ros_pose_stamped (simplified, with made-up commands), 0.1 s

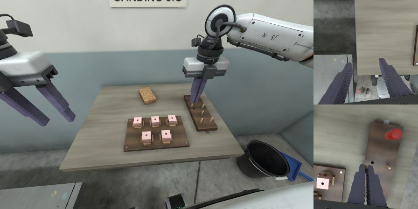R 441 -239 79, 0 0 -100, -13 -99 0, 5. L 389 218 138, 0 0 -100, 0 -100 0, 57. Base. Head -12 44. Camera 150 -18 369, 70 -15 -69, -21 -98 0
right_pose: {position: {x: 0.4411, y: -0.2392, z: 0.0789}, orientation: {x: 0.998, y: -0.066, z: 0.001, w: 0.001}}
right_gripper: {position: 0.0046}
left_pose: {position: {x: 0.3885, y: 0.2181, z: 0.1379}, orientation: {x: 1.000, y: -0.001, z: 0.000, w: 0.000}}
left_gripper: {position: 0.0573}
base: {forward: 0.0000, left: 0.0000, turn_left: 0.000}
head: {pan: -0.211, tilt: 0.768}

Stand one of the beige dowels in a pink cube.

right_pose: {position: {x: 0.4348, y: -0.1877, z: 0.0909}, orientation: {x: 0.998, y: -0.065, z: 0.000, w: 0.002}}
right_gripper: {position: 0.0000}
left_pose: {position: {x: 0.3889, y: 0.2181, z: 0.1379}, orientation: {x: 1.000, y: -0.001, z: -0.001, w: 0.001}}
base: {forward: -0.0001, left: 0.0001, turn_left: 0.000}
